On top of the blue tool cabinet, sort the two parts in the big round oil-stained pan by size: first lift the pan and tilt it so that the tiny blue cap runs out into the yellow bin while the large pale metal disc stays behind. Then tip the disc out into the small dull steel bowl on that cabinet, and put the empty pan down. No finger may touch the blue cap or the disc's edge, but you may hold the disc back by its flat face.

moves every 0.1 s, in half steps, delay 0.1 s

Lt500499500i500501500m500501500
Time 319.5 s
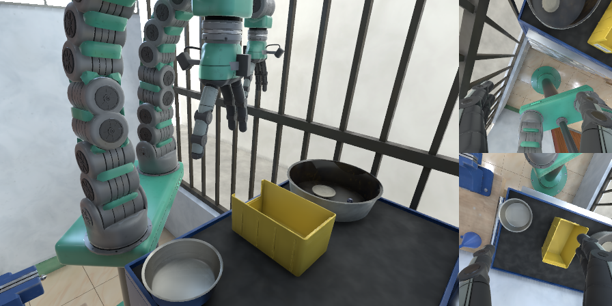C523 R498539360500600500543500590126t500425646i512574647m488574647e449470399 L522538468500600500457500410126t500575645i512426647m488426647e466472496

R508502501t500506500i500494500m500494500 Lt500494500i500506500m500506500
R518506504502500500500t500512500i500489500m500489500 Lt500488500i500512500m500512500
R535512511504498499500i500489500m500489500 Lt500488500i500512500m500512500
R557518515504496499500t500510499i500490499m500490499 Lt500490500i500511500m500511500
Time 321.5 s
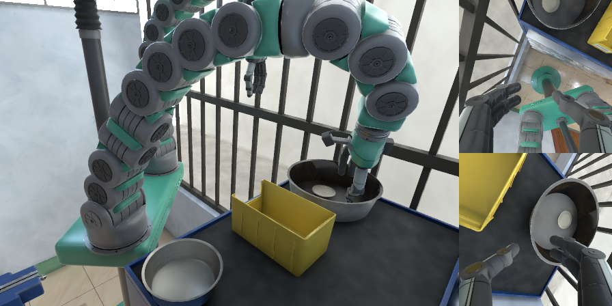C523 R571574384506592539519460590046t500467645i512530646m488530646e506498375 L522539468500600500457500410047t500533645i512470646m488470646e466472496

R504514502504498497500t500497501
Ri500502500m500502500 Lt500501500
hold
hold
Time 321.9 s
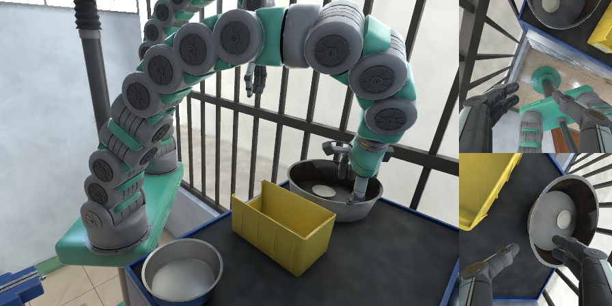C523 R572577385508590542516457589052t500465646i512534647m488534647e507500373 L522539468500600500457500410052t500535646i512466647m488466647e466472496

R500502500t500501500i500499500m500499500 Lt500499500i500501500m500501500
R500512502t500505500i500495500m500495500 Lt500495500i500505500m500505500
R499524506
R499540510t500505500i500495500m500495500 Lt500495500i500505500m500505500
R500552512t500506500i500495500m500495500e513518512 Lt500495500i500505500m500505500
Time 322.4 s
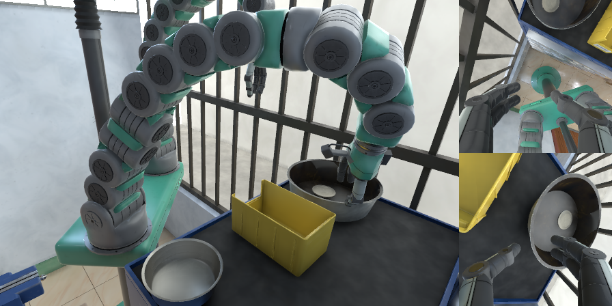C523 R572579385508590542516457589046t500468646i512531647m488531647e508501373 L522539468500600500457500410046t500532646i512469647m488469647e466472496

R500556512t500506500i500495500m500495500e515520512 Lt500494500i500505500m500505500
R501554510500500500500t500506500i500495500m500495500e513520508 Lt500494500i500505500m500505500
R503550510t500506500i500495500m500495500 Lt500494500i500505500m500505500
R501544510t500506500i500495500m500495500 Lt500494500i500505500m500505500
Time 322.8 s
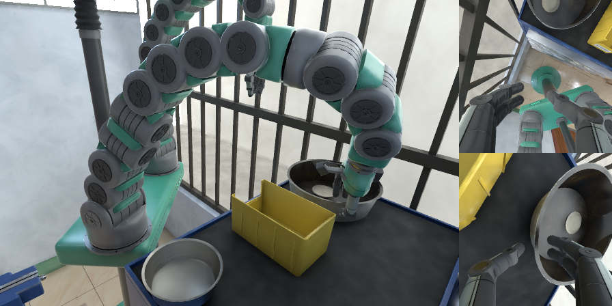C523 R572591388508590542516457589034t500475646i512526647m488526647e510505375 L522539468500600500457500410034t500526646i512474647m488474647e466472496

R499530508t500506500i500495500m500495500 Lt500494500i500505500m500505500
R502518502t500506500i500495500m500495500 Lt500494500i500505500m500505500
R502508500t500506500i500495500m500495500 Lt500494500i500505500m500505500
Rt500506500i500495500m500495500 Lt500494500i500505500m500505500
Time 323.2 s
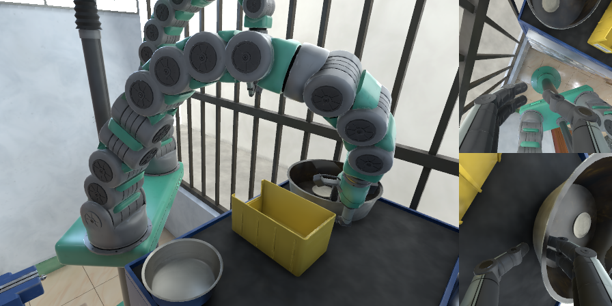C523 R572598390508590543516457589023t500481646i512521647m488521647e512508375 L522539468500600500457500410023t500520646i512479647m488479647e466472496

Rt500506500i500495500m500495500 Lt500495500i500505500m500505500
Rt500506500i500495500m500495500 Lt500495500i500505500m500505500
Rt500506500i500494500m500494500 Lt500495500i500505500m500505500
Rt500506500i500494500m500499500 Lt500495500i500505500m500505500
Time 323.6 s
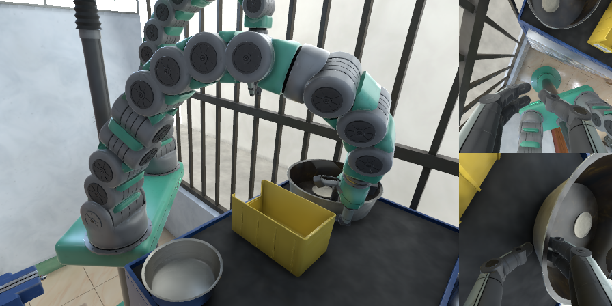C523 R572599390508590542516457589011t500488646i512515647m488516647e512508375 L522539468500600500457500410011t500513646i512485647m488485647e466472496

Ri500494500 Lt500495500i500505500m500505500
Rt500501500i500497500 Lt500496500i500506500m500506500
Rt500510495i500492496m500491497 Li500506500m500506500
Rt500519489i500485492m500483493 Lt500497499i500502499m500502499
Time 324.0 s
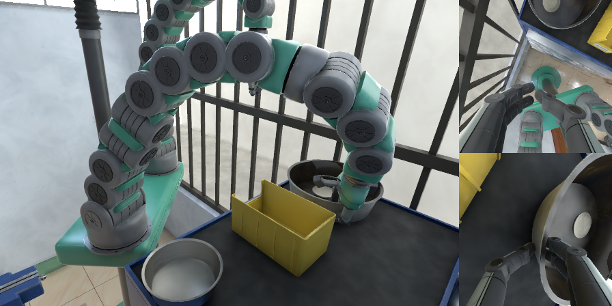C523 R572599390508590542516457589003t500493646i512511648m488514647e512508375 L522539468500600500457500410000t500507646i512490647m488490647e466472496

Rt500526484i500479489m500478490 Lt500489495i500508496m500508496
Rm500480491 Lt500483490i500513493m500513493
Rt500524485 Lt500480488i500516492m500516492
Lt500488494i500510496m500510496
